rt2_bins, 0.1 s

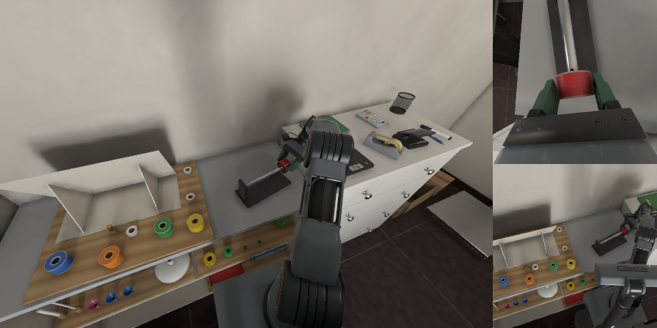R 515 -191 86, -18 63 -76, 96 28 0, 58. Base. Camera 18 142 658, 67 -21 -71, -30 -95 0

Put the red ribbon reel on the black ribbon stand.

0 126 136 128 128 128 128 103 128 128 128
